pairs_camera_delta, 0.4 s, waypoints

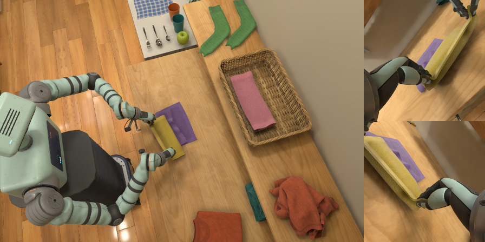R -60 176 1292, 6 36 93, 81 -56 17, 0, tips 13 32 105, 18 40 105, 7 44 107. L -164 9 1359, 6 37 93, -98 21 -2, 0, tips 13 -37 105, 20 -46 107, 4 -43 106. Base. Camera 2130, -4 -38 -93

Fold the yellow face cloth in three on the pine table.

R: position x=+21 y=-7 z=+2 rotation rx=-3.4 ry=-4.1 rz=+1.7 thumb thumb_x=+3 thumb_y=+29 thumb_z=-14 index index_x=-3 index_y=-17 index_z=-9 middle middle_x=-2 middle_y=-12 middle_z=-7 | L: position x=+15 y=-7 z=+3 rotation rx=-0.8 ry=-5.2 rz=+2.2 thumb thumb_x=+2 thumb_y=-27 thumb_z=-13 index index_x=-4 index_y=+19 index_z=-10 middle middle_x=+1 middle_y=+9 middle_z=-6 | base forward=+0 left=+0 turn_left=+0.0
